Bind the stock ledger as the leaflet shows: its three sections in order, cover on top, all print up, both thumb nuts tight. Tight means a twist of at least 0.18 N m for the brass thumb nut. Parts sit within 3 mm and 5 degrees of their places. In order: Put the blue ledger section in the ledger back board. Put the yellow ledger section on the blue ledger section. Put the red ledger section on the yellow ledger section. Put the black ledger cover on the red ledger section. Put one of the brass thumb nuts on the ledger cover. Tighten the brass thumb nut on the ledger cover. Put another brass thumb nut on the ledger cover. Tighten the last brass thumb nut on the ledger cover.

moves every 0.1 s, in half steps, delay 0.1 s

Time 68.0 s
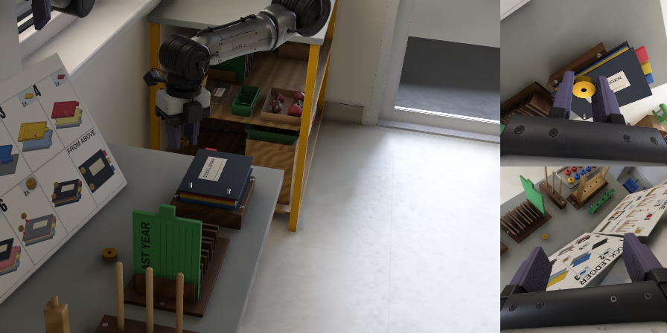C531 R414595515529557423428460444094e411615618 L481669553499600500578500563027e536614613

L569500432500412500500e475500495
L569504432498412500500e467500488
L565508435500414498500e462500481
L551512448500420498500
L536516463500430500500
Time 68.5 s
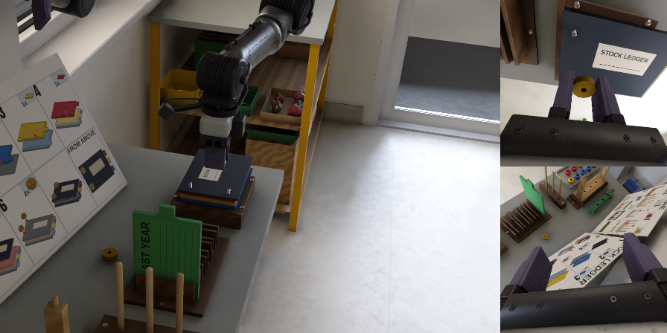C531 R414595516528557423428460444094e411615618 L499670536500600500508500600027e528614611

L519516482500448500500e484500489
L507514495500466498500e509502492
L502508498498482498500e511502496
hold
hold
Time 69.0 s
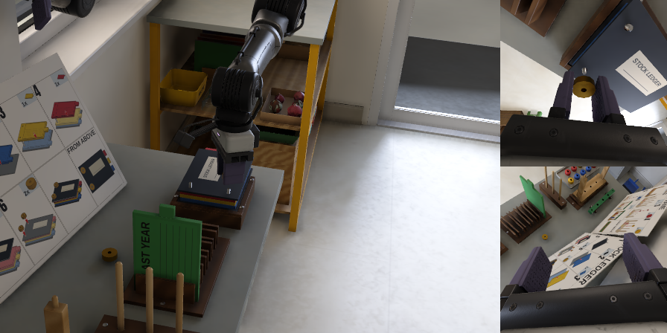C531 R414595515528557423428460444094e411615618 L504673530500600500466500594027e524614608

hold
L502508500
L502518502
L502522502
L500520500
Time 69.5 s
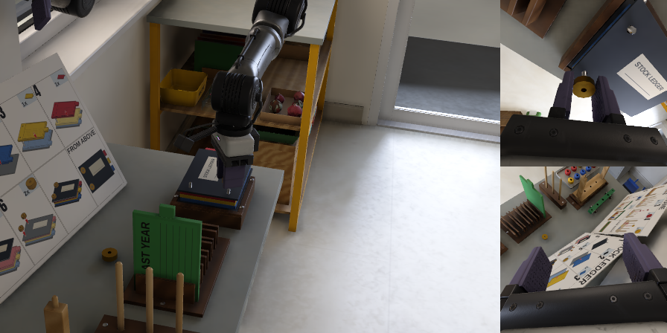C531 R414595515528557423428460444094e411615618 L504676531500600500466500594027e524614608

L500516500
L500512500
L500510500
L500508500
hold
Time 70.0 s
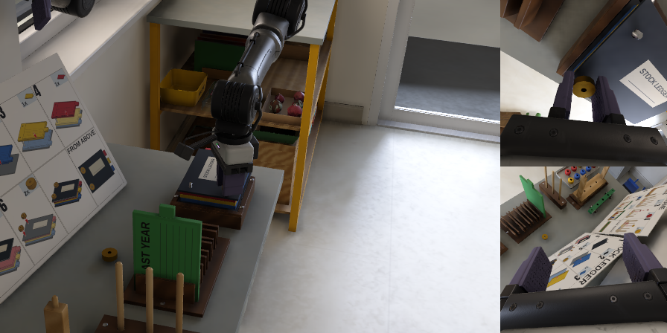C531 R414595515528557423428460444094e411615618 L504680531500600500466500594026e525614607

hold
L500502500500544500500
L500502500500590500500e569510479
L500502500500608500500
L500502500500608500500
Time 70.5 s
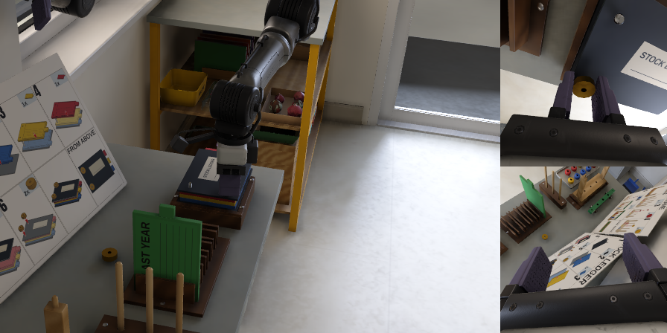C531 R414595515528557423428460444094e411615618 L504680530500600500507500600026e531615605

L500502500500610500500e580500458
L500502502500610500500
L500502502500610500500
L500502502500610500500
L500502502500608500500
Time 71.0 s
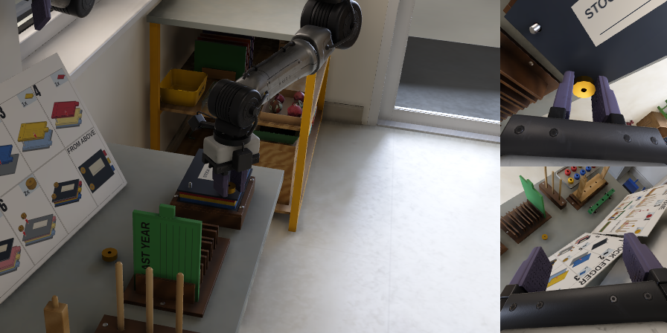C531 R414595515528557423428460444094e411615618 L504680530500600500588500548026e551615595

L502502502500608500500e558482442
L502502502500610500500
L502502502500608500500
L502502502500608500500
L502502502500610500500
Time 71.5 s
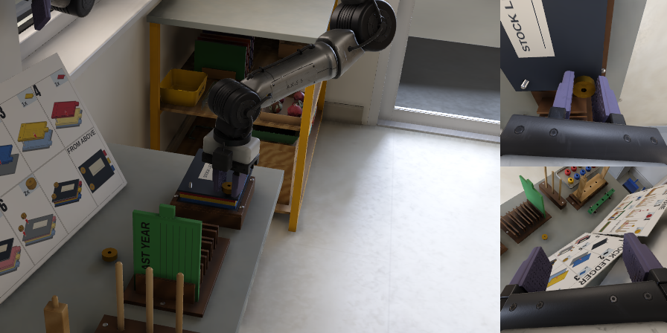C531 R414595515528557423428460444094e411615618 L504680530500600500588500452026e565610580

L502502502500608500500
L502502502500608500500
L502502502500610500500
L502502500500610498500
L502502500500610498500
